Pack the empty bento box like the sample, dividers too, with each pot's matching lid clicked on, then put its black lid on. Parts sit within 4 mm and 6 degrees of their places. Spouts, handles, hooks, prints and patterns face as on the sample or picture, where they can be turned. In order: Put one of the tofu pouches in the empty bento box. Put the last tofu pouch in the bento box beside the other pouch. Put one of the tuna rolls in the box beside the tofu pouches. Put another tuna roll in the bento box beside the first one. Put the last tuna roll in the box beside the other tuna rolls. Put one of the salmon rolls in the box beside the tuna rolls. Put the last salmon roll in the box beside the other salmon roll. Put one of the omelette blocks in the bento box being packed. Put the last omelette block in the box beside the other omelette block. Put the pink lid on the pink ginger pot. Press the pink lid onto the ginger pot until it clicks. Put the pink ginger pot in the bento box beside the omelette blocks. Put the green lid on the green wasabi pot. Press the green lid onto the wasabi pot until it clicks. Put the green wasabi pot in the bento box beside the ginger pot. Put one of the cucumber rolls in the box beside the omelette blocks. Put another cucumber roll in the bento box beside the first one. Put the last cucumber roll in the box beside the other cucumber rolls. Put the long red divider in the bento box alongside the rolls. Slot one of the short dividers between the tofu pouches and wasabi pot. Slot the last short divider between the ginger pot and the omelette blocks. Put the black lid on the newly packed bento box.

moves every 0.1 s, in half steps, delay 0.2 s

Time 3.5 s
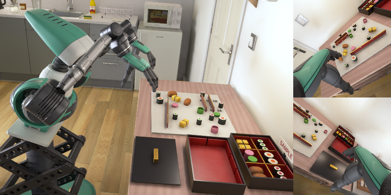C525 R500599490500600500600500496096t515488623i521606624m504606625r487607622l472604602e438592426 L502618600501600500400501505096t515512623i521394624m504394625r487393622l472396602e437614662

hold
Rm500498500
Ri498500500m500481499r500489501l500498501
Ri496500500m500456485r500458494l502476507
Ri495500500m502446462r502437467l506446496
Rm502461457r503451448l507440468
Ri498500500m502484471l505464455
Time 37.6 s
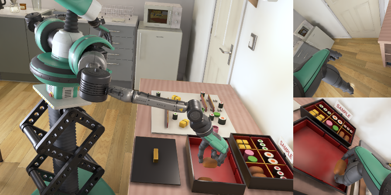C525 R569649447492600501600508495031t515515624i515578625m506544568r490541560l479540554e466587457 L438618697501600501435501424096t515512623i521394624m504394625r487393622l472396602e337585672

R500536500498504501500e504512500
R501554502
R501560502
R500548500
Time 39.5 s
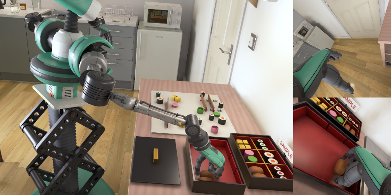C525 R569663447492600500599508494039t515510624i515584626m506544568r490541560l478540555e468591457 L438618697501600501435501424096t515512623i521394624m504394625r487393622l472396602e337585672

Rr500500502
R502496499502498504500m500500501r500500502
R504494500503498512500m500500501r500500502l500500501
R507490501502498523500l500500501
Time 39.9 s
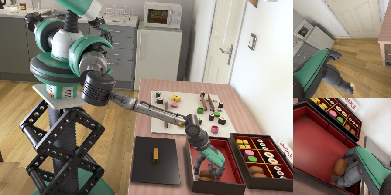C525 R569663447492600500599508494041t515508624i515585625m506543573r490540564l479539558e468591457 L438618697501600501435501424096t515512623i521394624m504394625r487393622l472396602e337585672

R509488500501498530500l500500501
R509486500503498536500
R509486500503500536500
R507488501502500532500
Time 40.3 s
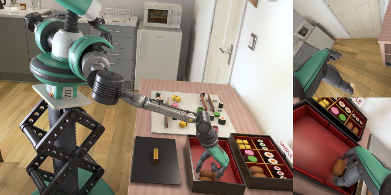C525 R570661447475597502597525496041t515508624i515585625m506543574r490540566l479539559e476590459 L438618697501600501435501424096t515512623i521394624m504394625r487393622l472396602e337585672

R503490501499500527500
R494492501499500518500
R487496500
R482500499
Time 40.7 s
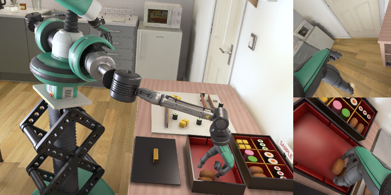C525 R570658448454589503589546496042t515508624i515585625m506543574r490540566l479539559e490590466 L438618697501600501435501424096t515512623i521394624m504394625r487393622l472396602e337585672

R485500500500500500500
R489498501
hold
R500500500
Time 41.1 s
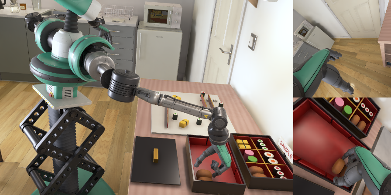C525 R567658447453588503588547496042t515508624i515585625m506543574r490540566l479539559e489590465 L438618697501600501435501424096t515512623i521394624m504394625r487393622l472396602e337585672

hold
R500498500t499502500i500498500
R504482500t499508500i500492500
R508464503t500511500i500488500
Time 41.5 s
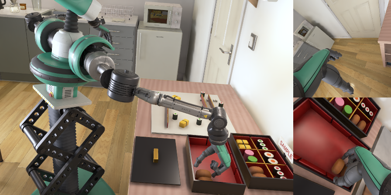C525 R567658447453588503588547496042t515508624i515585625m506543574r490540566l479539559e488590465 L438618697501600501435501424096t515512623i521394624m504394625r487393622l472396602e337585672

R510444522500498500500t500511500i500490500
R508436547499496498500t500502500
R511454576499494494500t500502500
R514484602500492491500t500499500i500498500
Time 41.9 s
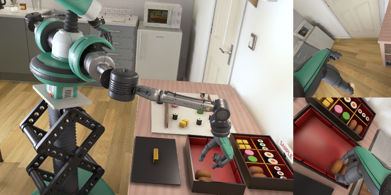C525 R569650450453588502588547497024t515519624i515574626m506543574r490540566l479539559e488589465 L438618697500600501435501424096t515512623i521394624m504394625r487393622l472396602e337585672

R518502615500490491500t501504499i501494499m500500498r500501499l500501499
R519504617500492491500t500501500i500499500m500500501r500501500l500500501e508506503
R519504617502492490500t500502500m500500501r500500501l500500501
R517504618502492490500
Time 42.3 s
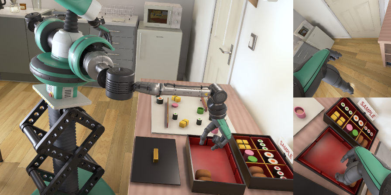C525 R572646471459591499591542502021t515521624i516570625m506543573r490540565l479539559e486588463 L438618697501600501435501424096t515512623i521394624m504394625r487393622l472396602e337585672

R516504616502490490500
R516504616502490490500
R518504615502492490500
R518506615501492493500
